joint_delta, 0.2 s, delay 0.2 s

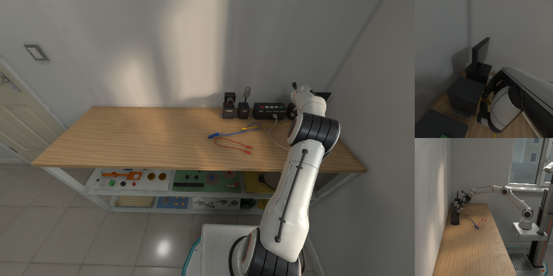R joints 25 47 60 -48 46 81, 820 -424 40, 44 1 -90, 3 -100 0, 1, tips 22 50 155, 26 82 157, 9 64 89, -15 61 80, -31 59 73. Torso joints 365. Base. Camera 23 158 614, 70 2 -71, 3 -100 0

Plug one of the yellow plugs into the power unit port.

R500501499500501499507t501496500i499509500m499499515r500497509l501497509 B500500500
